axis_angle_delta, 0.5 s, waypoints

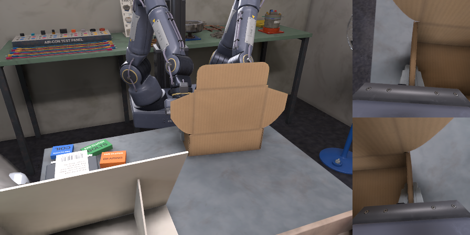R 506 -95 30, 50 -4 -87, -5 -100 1, 9. L 495 126 22, 57 -4 -82, -6 -100 1, 8. Base. Camera 1225 -286 495, -86 19 -47, 22 97 -1

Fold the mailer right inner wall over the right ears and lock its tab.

right position: -0.1 0.0 -2.1; rotation: 0.79 -0.41 0.46 0.5; gripper: 0.2
left position: 0.2 0.2 -0.5; rotation: -0.13 -0.99 -0.04 1.3; gripper: 0.6
base: 0.0 0.0 0.0
